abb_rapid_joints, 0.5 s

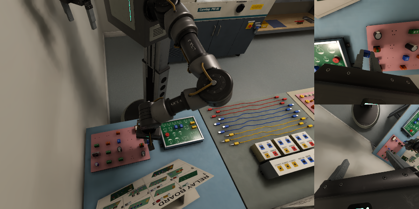R joints 161 -12 -126 107 -14 52 -157, 355 61 514, 0 0 -100, -34 94 0, 110. L joints 63 71 -97 108 -60 -19 -14, 355 476 72, 1 0 -100, 69 -72 0, 18. Torso joints 921. Camera 560 717 813, -43 -42 -80, -74 67 5
T_ROB_R: MoveAbsJ [160.6,-12.0,-125.7,106.5,-14.5,51.7,-156.7], vmax, fine, tool0;
T_ROB_R: g_MoveTo 110.0;
T_ROB_L: MoveAbsJ [62.5,71.4,-97.5,108.2,-59.8,-18.5,-13.8], vmax, fine, tool0;
T_ROB_L: g_MoveTo 18.1;
Set_torso [921.5];

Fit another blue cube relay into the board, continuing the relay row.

T_ROB_R: MoveAbsJ [160.6,-11.9,-125.8,106.6,-14.5,51.6,-156.7], vmax, fine, tool0;
T_ROB_L: MoveAbsJ [53.5,80.7,-96.3,118.9,-53.7,-24.0,43.4], vmax, fine, tool0;
T_ROB_L: g_MoveTo 14.1;
